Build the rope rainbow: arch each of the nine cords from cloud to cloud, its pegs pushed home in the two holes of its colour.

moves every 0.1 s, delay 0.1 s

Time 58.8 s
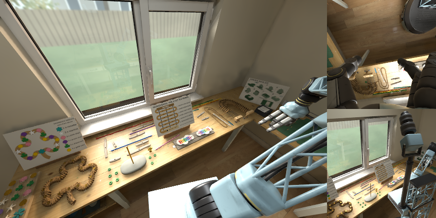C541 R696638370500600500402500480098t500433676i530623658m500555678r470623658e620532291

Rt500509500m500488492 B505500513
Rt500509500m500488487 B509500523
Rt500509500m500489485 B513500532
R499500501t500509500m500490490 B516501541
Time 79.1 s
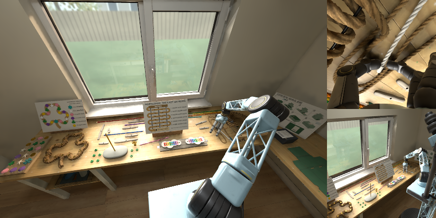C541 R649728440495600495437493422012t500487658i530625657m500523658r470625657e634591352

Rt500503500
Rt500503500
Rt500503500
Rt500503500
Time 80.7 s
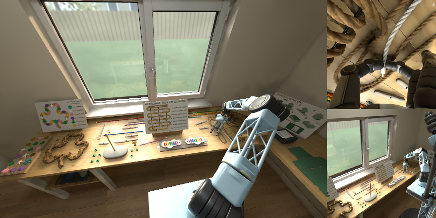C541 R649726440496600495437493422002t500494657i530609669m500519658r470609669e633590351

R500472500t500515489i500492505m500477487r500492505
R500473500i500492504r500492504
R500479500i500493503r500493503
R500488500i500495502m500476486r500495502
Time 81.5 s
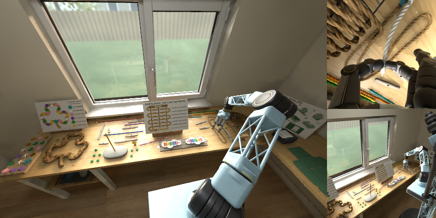C541 R649714440496600495437494422001t500494658i530595676m500519659r470595676e632582348

hold
hold
hold
hold
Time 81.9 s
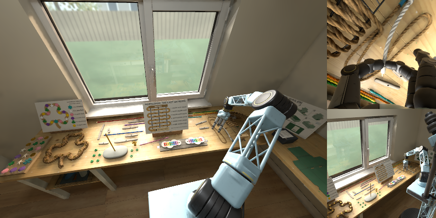C541 R649714440496600495437494422001t500494658i530594676m500519659r470594676e632582348

hold
hold
hold
hold
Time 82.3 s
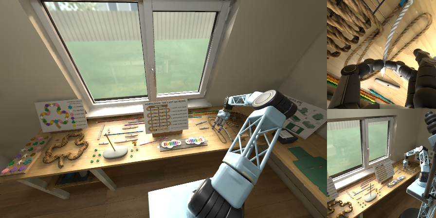C541 R649714440496600495437494422001t500494658i530594676m500519659r470594676e632582348

hold
hold
Rt500516488
hold
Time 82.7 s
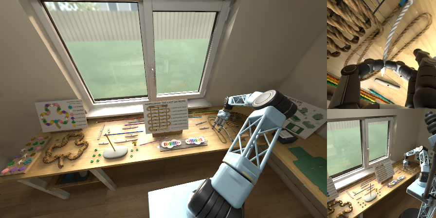C541 R649714440496600495437494422001t500494658i530594676m500519659r470594676e632582348

hold
hold
hold
hold
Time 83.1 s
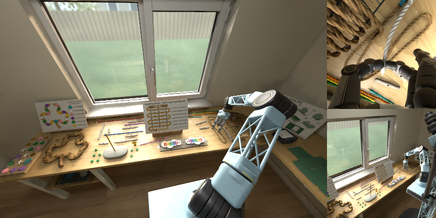C541 R649714440496600495437494422001t500495658i530594676m500519659r470594676e632582348

hold
R497493501500498500500
R492484503500494500500
R483472504500488500500
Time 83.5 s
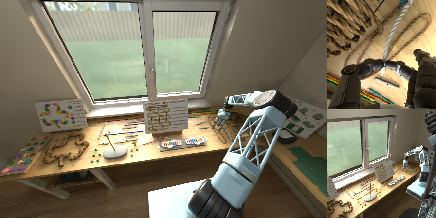C541 R648712440496600495439494421001t500495658i530594676m500519659r470594676e632581348

R474464504500484499500
R462458501500480499500
R451456498500477497500
R444460494499476493500
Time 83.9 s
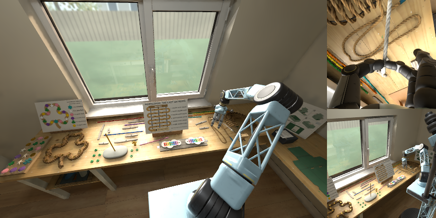C541 R635696441499600495461495408001t500495658i530594676m500519659r470594676e627571346

R440465489498477489500e461457495
R439473485498479484500m500475485
R441480481498481480500e446462500
R445487481499483478500e445469502
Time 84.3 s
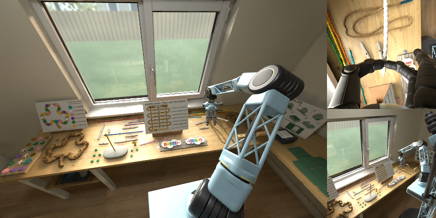C541 R610683436520598496493498400001t500495658i530594676m500519659r470594676e610553343

R452492481500485478500e446474503
R456495480501486479500
R457498480502487479500
R459501478504488479500
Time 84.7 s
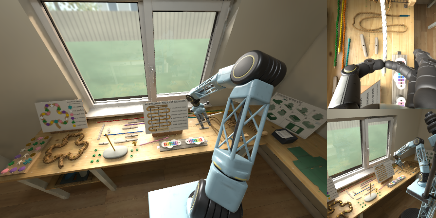C541 R591679428549587506515498401001t500495658i530594676m500519660r470594676e587540343

R461504478505489480500
R461505477505489480500e457503514
R461508476506489480500e458510519
R462511475507488480500e455516523
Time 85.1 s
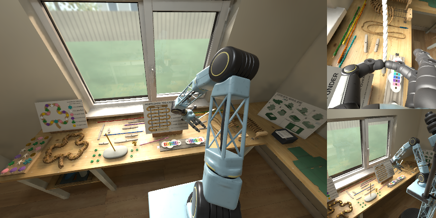C541 R575680418569569522532499405001t500495658i530594676m500519660r470594676e567538347

R462513474508488480500e452522527
R463516473510488481500e450531532
R464519472510488481500e446539534
R466520473510488482500e443547534
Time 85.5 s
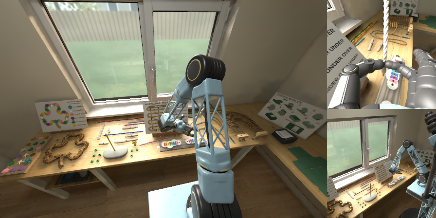C541 R559685407578544544549500413001t500495658i530594676m500519660r470594676e548546357

R470521475511488484500e444551532
R475522477511488486500e446556529
R478524478510489487500e447560525
R481527480509490489500e450563520
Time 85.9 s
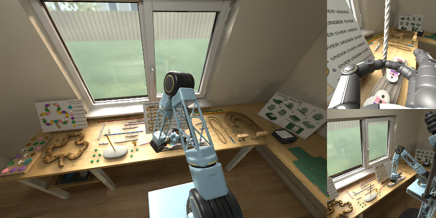C541 R547693397575520563564500423001t500495658i530594676m500519660r470594676e525565369

R485526483508491490500e456560515
R492520489506493493500e466543508
R497513495e476524500
R500506498501499499500
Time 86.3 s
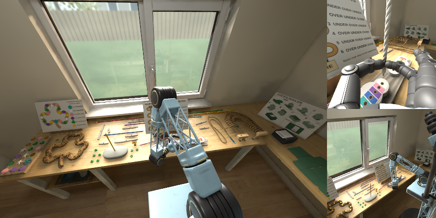C541 R541702392568504573573500431001t500495658i530594676m500519660r470594676e507588375

hold
hold
hold
hold
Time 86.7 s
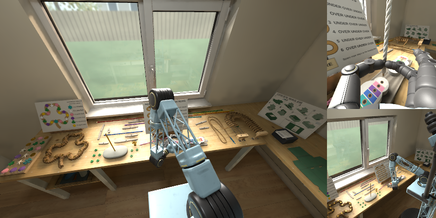C541 R541703391568504573573500432001t500495658i530594676m500519660r470594676e503590375

hold
hold
hold
hold
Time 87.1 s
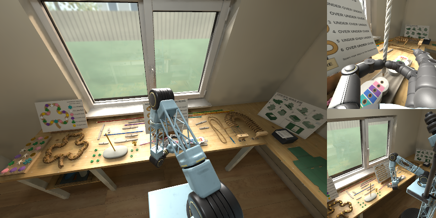C541 R541703391568504573573500432001t500495658i530594676m500520660r470594676e504590375

hold
hold
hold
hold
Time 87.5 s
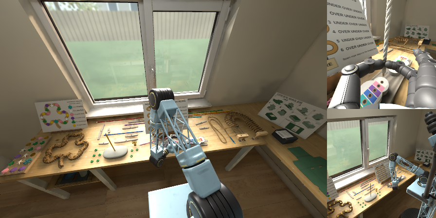C541 R541703391568504573573500432001t500495658i530594676m500520660r470594676e504590375

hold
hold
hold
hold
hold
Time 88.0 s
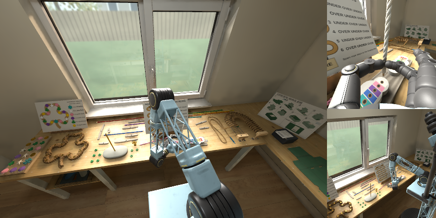C541 R541703391568504573573500432001t500495658i530594676m500520660r470594676e504590375

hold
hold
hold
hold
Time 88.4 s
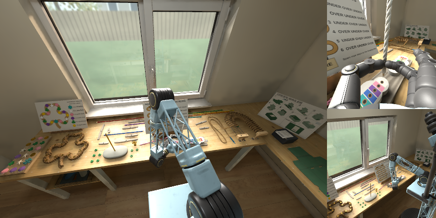C541 R541703391568504573573500432001t500495658i530594676m500520660r470594676e504590375

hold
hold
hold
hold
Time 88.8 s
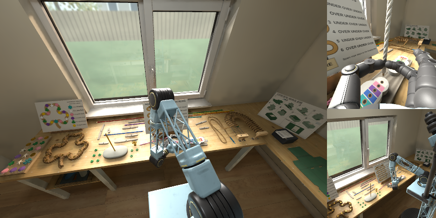C541 R541703391568504573573500432001t500495658i530594676m500520660r470594676e504590375

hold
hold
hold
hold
